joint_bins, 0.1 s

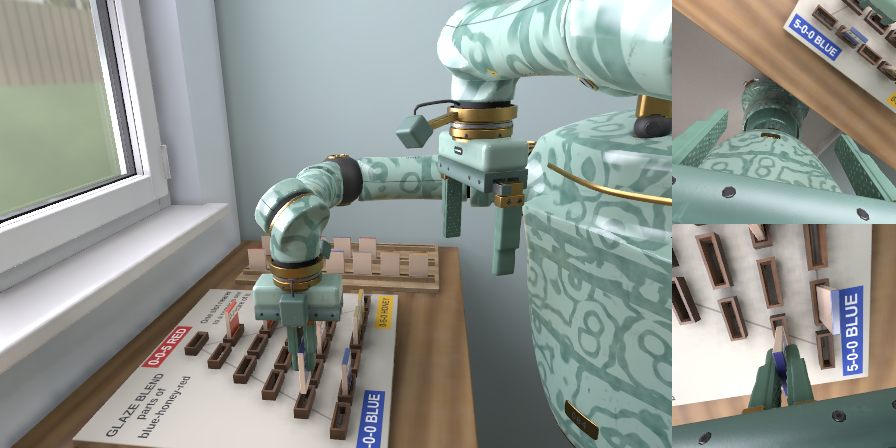R joints 101 33 -85 101 -129 116 142, 513 -131 90, -1 0 -100, -92 38 1, 7. L joints 140 11 -86 109 -87 107 -120, 329 -14 275, 0 0 -100, -7 -100 0, 110. Torso joints 229. Base. Camera 611 428 466, -25 -92 -31, -96 28 -4

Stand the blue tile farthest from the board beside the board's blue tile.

127 128 128 127 128 127 129 1 128 128 128 128 128 128 128 255 128 128 128 128
